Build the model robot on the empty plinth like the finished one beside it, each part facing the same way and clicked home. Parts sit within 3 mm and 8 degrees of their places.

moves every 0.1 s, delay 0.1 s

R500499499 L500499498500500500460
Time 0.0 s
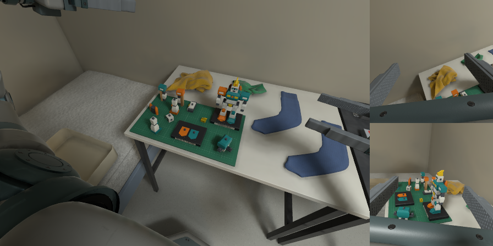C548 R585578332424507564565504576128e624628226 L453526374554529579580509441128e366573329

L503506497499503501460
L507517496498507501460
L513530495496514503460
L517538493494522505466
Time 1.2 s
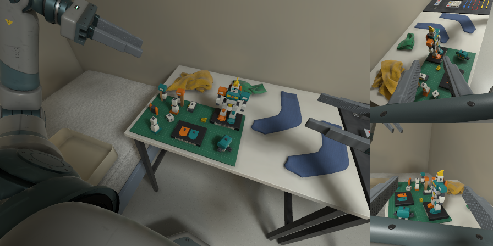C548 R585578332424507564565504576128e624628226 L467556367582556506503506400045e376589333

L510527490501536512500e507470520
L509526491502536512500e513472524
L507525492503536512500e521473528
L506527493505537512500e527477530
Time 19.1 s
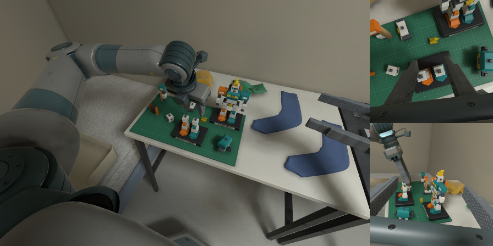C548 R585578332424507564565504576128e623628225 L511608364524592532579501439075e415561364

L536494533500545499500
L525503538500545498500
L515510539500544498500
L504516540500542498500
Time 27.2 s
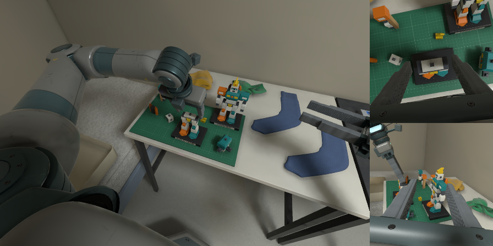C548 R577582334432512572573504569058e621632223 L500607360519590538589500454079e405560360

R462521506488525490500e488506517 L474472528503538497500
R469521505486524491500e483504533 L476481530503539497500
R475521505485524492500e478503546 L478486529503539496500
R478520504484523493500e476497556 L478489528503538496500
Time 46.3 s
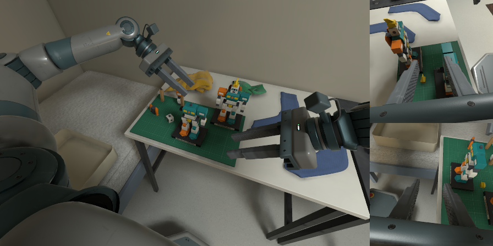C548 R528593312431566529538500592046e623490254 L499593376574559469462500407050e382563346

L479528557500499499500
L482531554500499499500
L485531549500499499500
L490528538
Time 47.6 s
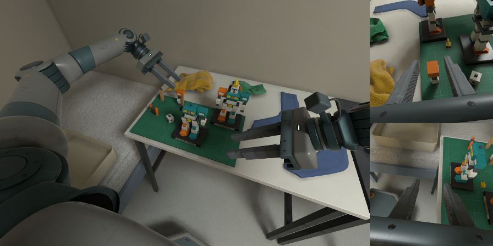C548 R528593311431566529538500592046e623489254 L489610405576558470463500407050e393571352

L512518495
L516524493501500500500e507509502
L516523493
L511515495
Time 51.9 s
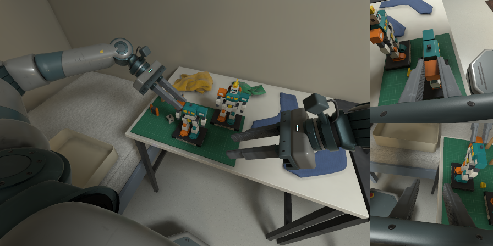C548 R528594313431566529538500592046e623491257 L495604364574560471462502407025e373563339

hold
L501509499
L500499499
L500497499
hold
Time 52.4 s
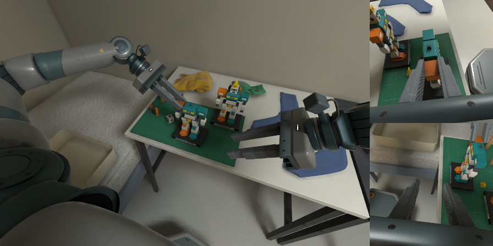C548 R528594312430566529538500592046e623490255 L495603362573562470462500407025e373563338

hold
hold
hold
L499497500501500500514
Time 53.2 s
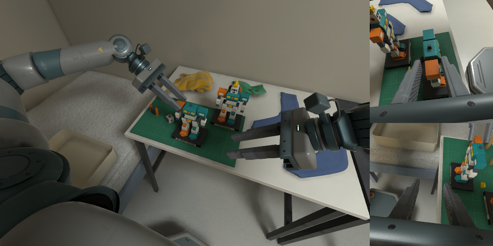C548 R528594312431566529538500592046e623490254 L495603362573562471462501407039e373562338

L496490501
L490483504500501500500
L479485514501506502500
L472495524501512503511
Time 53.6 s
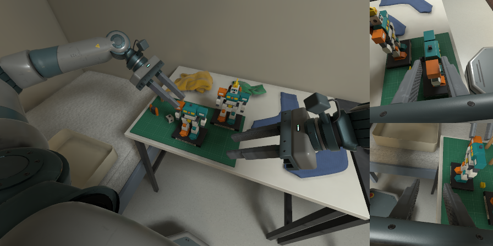C548 R528594312431566529538500592046e623490255 L492599364572563470460502408039e372561337

L471515530502518505500
L475532530502522505500
L480544527503525506500e541518531
L483549524504526506500
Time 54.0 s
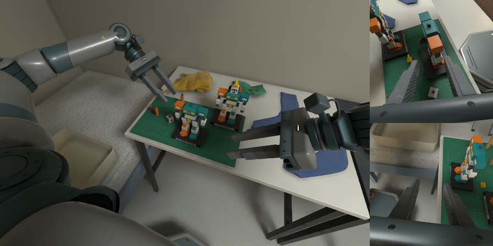C548 R528594312431566529538500592046e623490254 L482607375560567456440501420050e381566345

L487551519505524506500
L490549515505521505500
L494542509504515504500
L498531504502509503500
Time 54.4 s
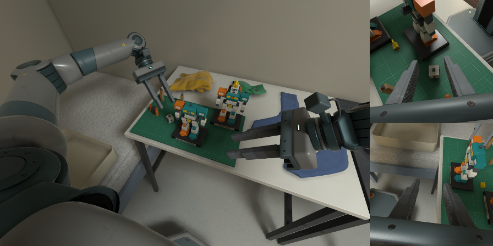C548 R528594311431566529538500592046e623490254 L478624381543572445421500439050e394571353

L500517500
L501507499501502501500
hold
hold
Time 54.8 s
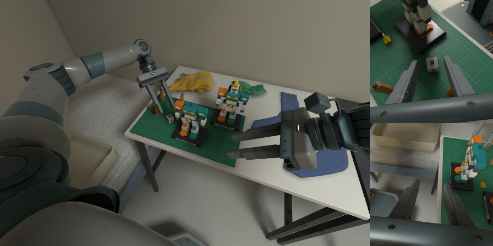C548 R528593311431566529538500592046e623490254 L478628382540573444419500442050e397573354

hold
L503510494
L506521489501499500500
L508528486
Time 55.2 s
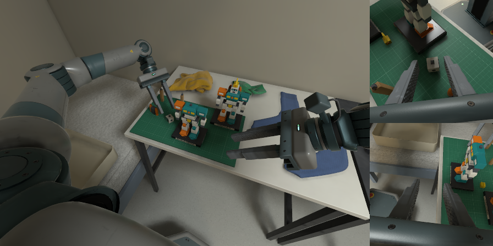C548 R528594311431566529538500592046e623490254 L479631380540573445419500442050e396575353

L507525488
L505518491
L503510494
hold
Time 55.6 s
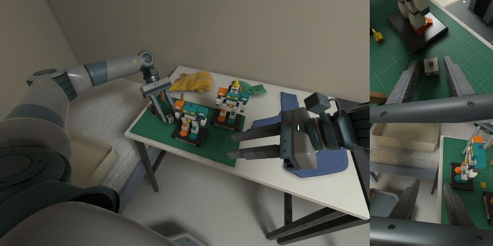C548 R528594311431566529538500592046e623490254 L481639377540573445419500441050e396578352

hold
hold
L500498499500500500460
L501498499500500500460
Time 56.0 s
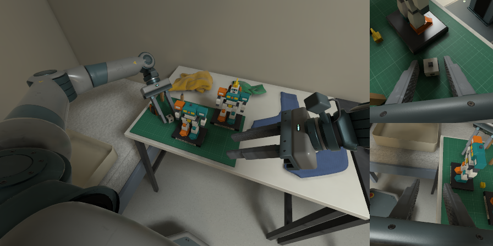C548 R528594311431566529538500592046e623490254 L481639377540573445419500441035e396578352

L501499499500500500465
L501499499
L502494501
L507484504500499500500
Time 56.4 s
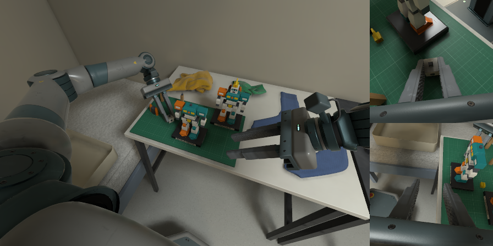C548 R528594311431566529538500592046e623490254 L481639377540573445419500441025e396578352

L515470507500496500500
L525456507500492500500
L531446504500488500500e503481506
L535440498500484500500e497478503
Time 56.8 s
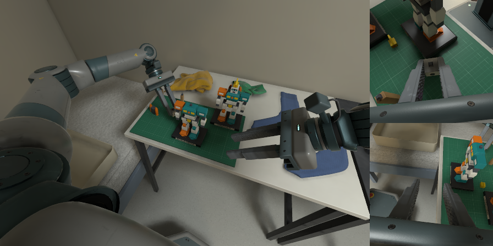C548 R528594311431566529538500592046e623490254 L488626380544574448424500435025e398574354

L534439491500481499500
L533439485500480499500
L531441479500480499500
L529442473500481499500
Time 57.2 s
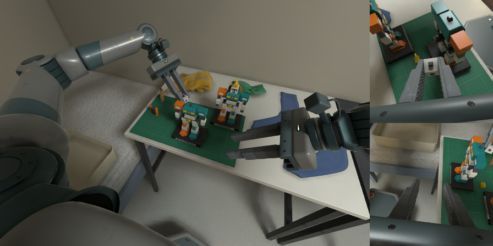C548 R528594311431566529538500592046e623490254 L500605376555574461441500419025e394566354

L524450464499482499500
L515462456499484499500
L504480457499488499500
L496497467500493499500
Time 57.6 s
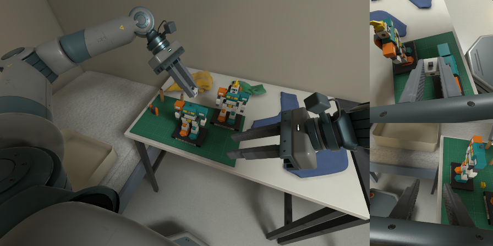C548 R528594312430566529538500592046e623490254 L506591363562574473459501409025e387560350

L493506479499497500500
L495507490499499500500
hold
hold
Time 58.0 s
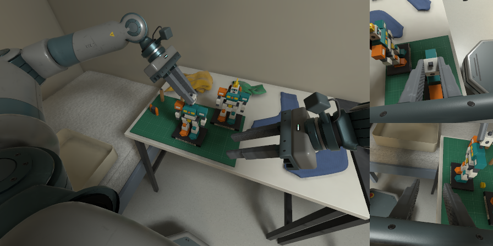C548 R528594312431566529538500592046e623490254 L504593358563573474461500408025e384560347

hold
L500502499
L500506499500499500500
L500509500
L500510499
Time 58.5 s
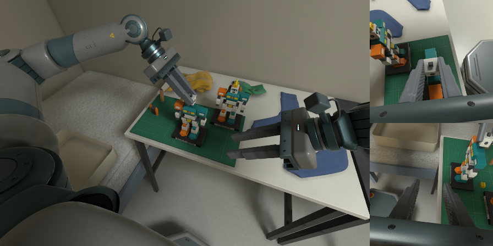C548 R528594312431566529538500592046e623490254 L504595358563573474462500408025e383561347

L501512499
L501515499e500501500
L501516499e500501500
L500521499e501505500
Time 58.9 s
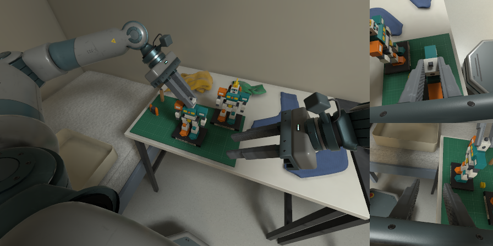C548 R528594312431566529538500592046e623490255 L505598359564572474462501407025e382561347

L500522499
L500521499
hold
hold
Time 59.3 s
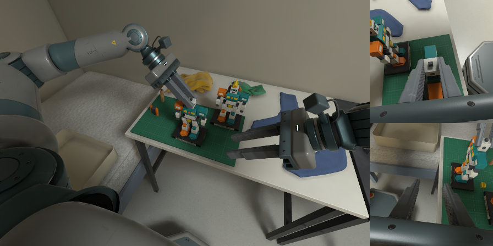C548 R528594312431566529538500592046e623491256 L505598360565571474462501407025e382562348

hold
L500509499
L500499499
L500497499
hold
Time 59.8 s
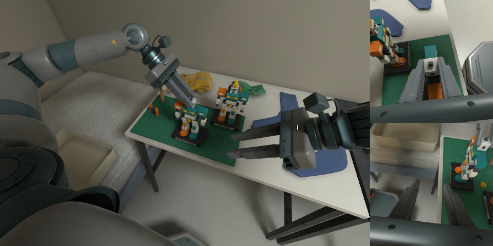C548 R528594312431566529538500592046e623490255 L504598359564572473462500408025e383562347

L499496498
hold
hold
L500496499501500502514
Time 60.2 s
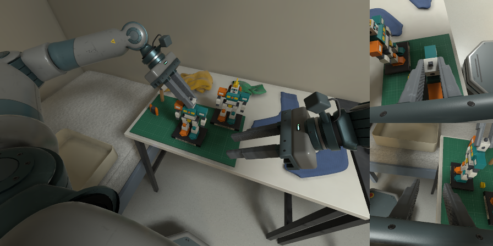C548 R528593312431566529538500592046e623490254 L504598358564572474462500407025e382561346

hold
hold
hold
hold
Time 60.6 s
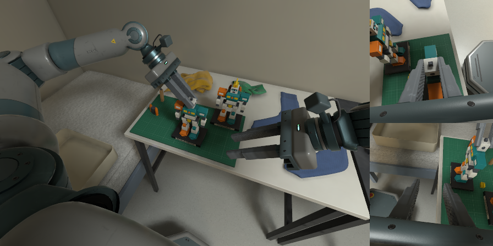C548 R528594311431566529538500592046e623490254 L505598358564572474462500407025e383561346

hold
L498500498500500501500
hold
L499499499
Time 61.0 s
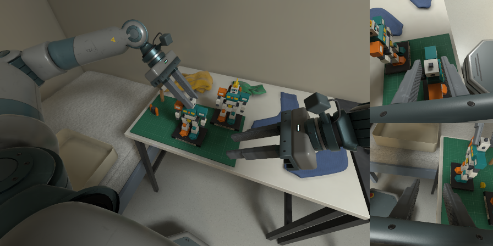C548 R528594312431566529538500592046e623490255 L504597358563573474462500407039e383561347

L496490501
L492481505
L487476519501501501500
L485481533502502503503
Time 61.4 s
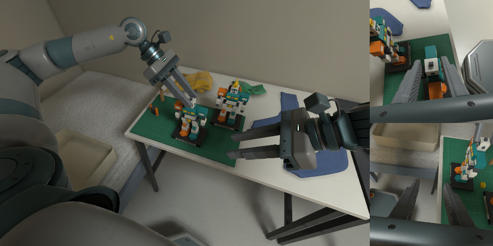C548 R528594312431566529538500592046e623490254 L503593360563573474462500407039e382560346

L491500543502503505500
L500522545502504506500
L510541539503504506500e532512520
L516552530504504507500e533514519
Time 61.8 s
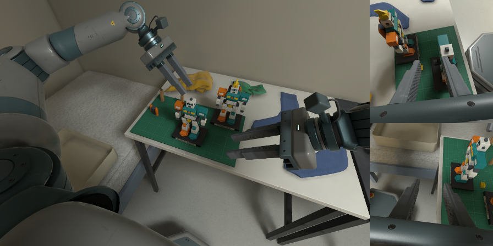C548 R528594312431566529538500592046e623490254 L500595374558577473459500409042e390561352

L520557519504504507500
L523558510504504507500
L525557502504503506500
L524552497504503505500
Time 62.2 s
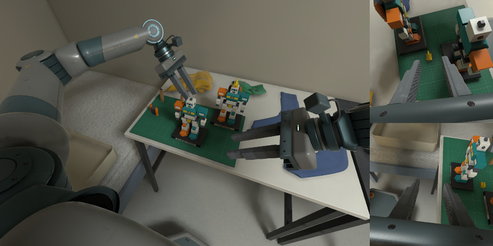C548 R528594311431566529538500592046e623490254 L507614381551582473454499411042e400568357

L521542493
L515530493502501502500
L509517495
L504507497
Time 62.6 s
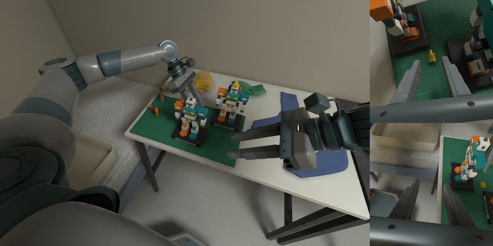C548 R528594311431566529538500592046e623490254 L513629380547585474452500412042e406573358

hold
hold
hold
L506509495
L512519492
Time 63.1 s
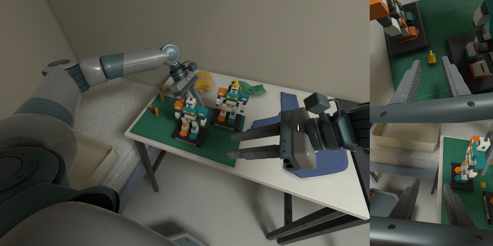C548 R528594311431566529538500592046e623490254 L514630380547585475452500412042e406573359

L515526489
L514524490
L510516493
L506509495500499500460
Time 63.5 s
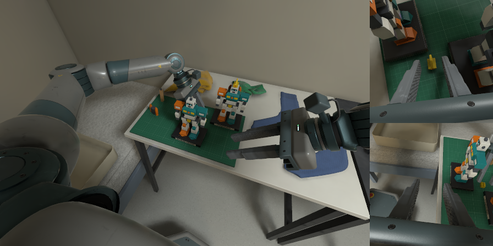C548 R528594311431566529538500592046e623490254 L519638377547585475452500412042e410578359

L502502498500499500460
L500500499500500500479
L500499499
L500497500e502496502
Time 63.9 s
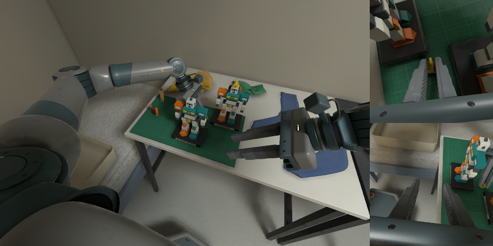C548 R528594312431566529538500592046e623490254 L519640376547585474452500412016e410578359

L498488501
L494476502
L488459502500498500500
L484446503500495500500
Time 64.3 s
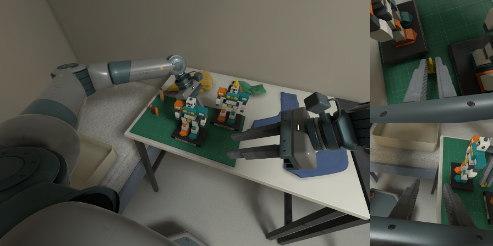C548 R528593311431566529538500592046e623490254 L518635377547585475452500412016e408574359

L483441502500484501500
L484443501500472500500
L486449499500462500500
L487455497500457500500
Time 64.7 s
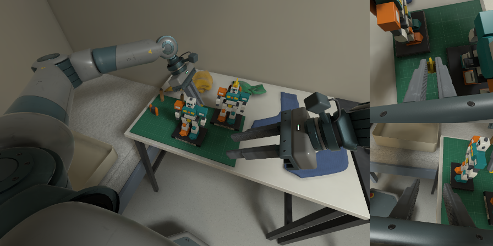C548 R528593311430566529538500592046e623490254 L512616378551585486473500404016e397565356

L487459494500455500500
L488461493500454499500
L488464490500455499500e494482498
L487466488499455499500e506482504
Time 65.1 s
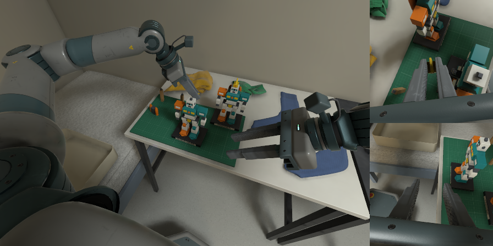C548 R528593312431566529538500592046e623490254 L508602377551585515527501404016e391558353

L487467484499455500500e516480511
L487468479500455500500
L489471472500457500500
L492476466500460500500
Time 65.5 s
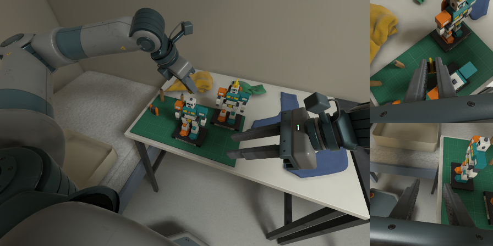C548 R528594312431566529538500592046e623490255 L503591371537585539572500431016e399551357

L498488469500470500500
L504499475500480501500e546485517
L505505485499490501500
L503503492
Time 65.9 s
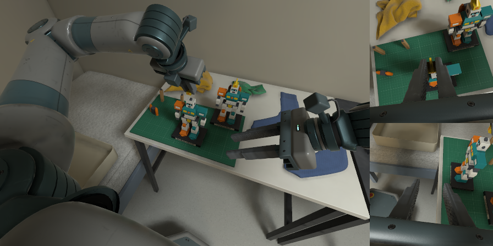C548 R528594312431566529538500592046e622490254 L503587361522584549591500459016e414546364

hold
hold
hold
hold
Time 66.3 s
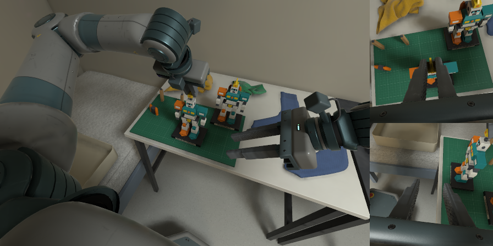C548 R528593312431566529538500592046e623489254 L503587360521585549592500461016e415545364

hold
hold
L501500498
hold
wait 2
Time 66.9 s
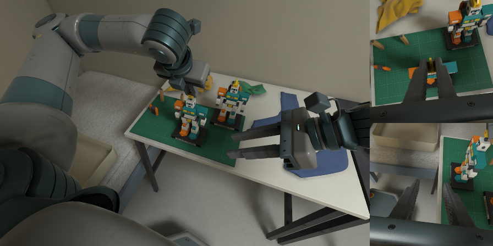C548 R528593312431566529538500592046e622489254 L503588360521585549592500461016e415546364

L499499500
L498500500
L498502500
L499504499
L500506499
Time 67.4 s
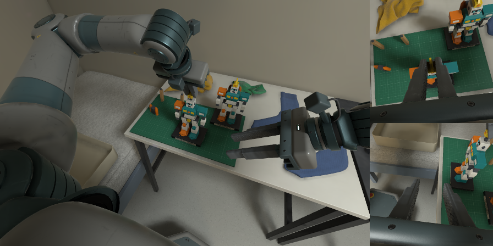C548 R528593312431566529538500592046e623490254 L503588361521585549592500461016e414546364

L500508499500499501500
L500512499
L501515499
L500516499
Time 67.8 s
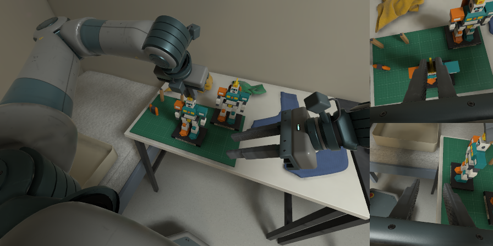C548 R528593312431566529538500592046e622489254 L503591361520585549592500462016e415548364

L500520498
L499520499
hold
hold
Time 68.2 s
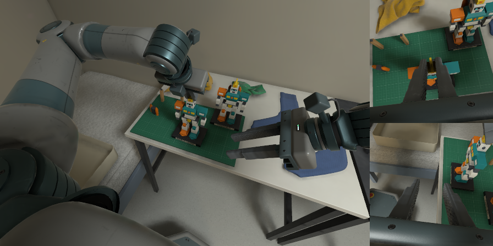C548 R528594312431566529538500592046e623490256 L503592362521583552593500462016e415550365

L499520499
hold
L499518499
L499508499
L500498498e499494501
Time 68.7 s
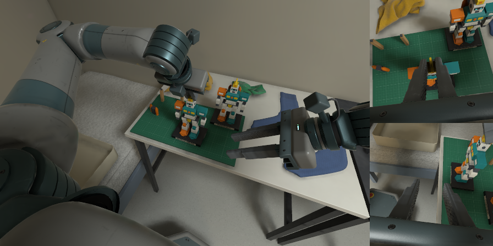C548 R528594312431566529538500592046e623490256 L503592362521583552593500462016e415549365

L500496498
hold
hold
hold
